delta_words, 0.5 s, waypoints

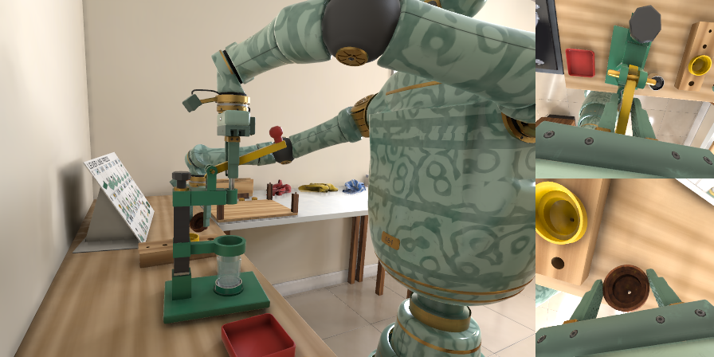R -223 294 944, -2 100 -4, -85 1 53, 67. L -73 80 607, 0 100 -1, -30 1 95, 21. Base. Camera 1141, 1 15 99, 100 -3 0

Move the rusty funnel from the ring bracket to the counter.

R left 4 down 29 away 4 tipaway 1 close 6 L up 1 tipaway 0 close 21 B500500500
